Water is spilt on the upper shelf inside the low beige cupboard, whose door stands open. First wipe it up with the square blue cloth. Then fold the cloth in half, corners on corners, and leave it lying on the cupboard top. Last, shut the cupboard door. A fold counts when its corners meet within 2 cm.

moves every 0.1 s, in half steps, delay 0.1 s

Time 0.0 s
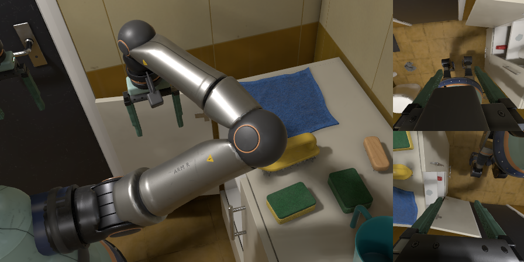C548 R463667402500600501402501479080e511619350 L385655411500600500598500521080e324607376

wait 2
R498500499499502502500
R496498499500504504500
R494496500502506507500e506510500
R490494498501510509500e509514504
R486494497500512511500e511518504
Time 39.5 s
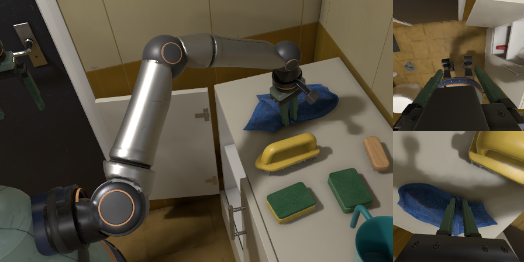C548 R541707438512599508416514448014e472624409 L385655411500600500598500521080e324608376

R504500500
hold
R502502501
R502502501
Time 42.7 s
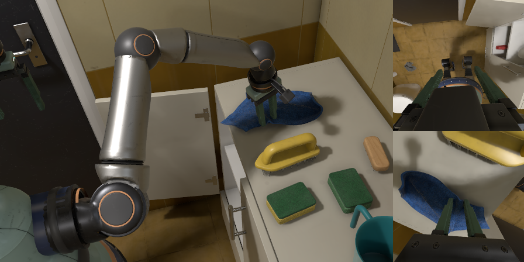C548 R527706438511599508416514448026e459619409 L385655411500600500598500521080e324607376

R503502499500500500490
R504500500500500500491
hold
R503502499500500500494
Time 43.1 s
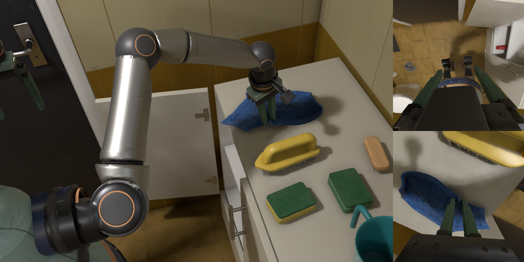C548 R527706438511599508416514448012e460619409 L385655411500600500598500521080e324607376

R503502499
hold
R502500501
hold
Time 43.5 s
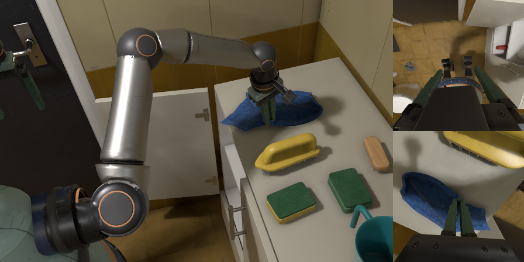C548 R528707438511599508416514448006e460619409 L385655411500600500598500521080e324607376

hold
hold
R501494498
R504486495
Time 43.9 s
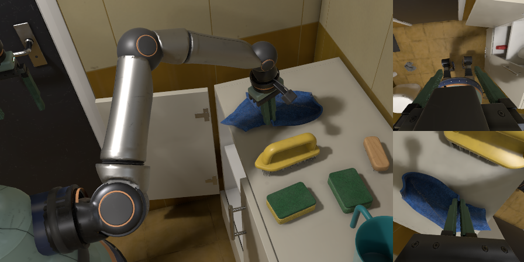C548 R528707438511599508416514448006e460619409 L385655411500600500598500521080e324607376

R509474493
R516464493500498500500
R525460491499496502500
R535460488496494505500
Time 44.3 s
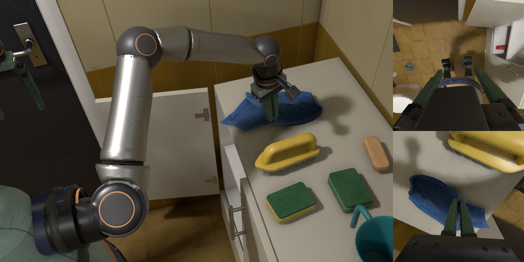C548 R530701437512599508416514447006e461617408 L385655411500600500598500521080e324607376

R544464487495492507500
R550466488494490509500
R552468488494488509500
R555468487495488507500
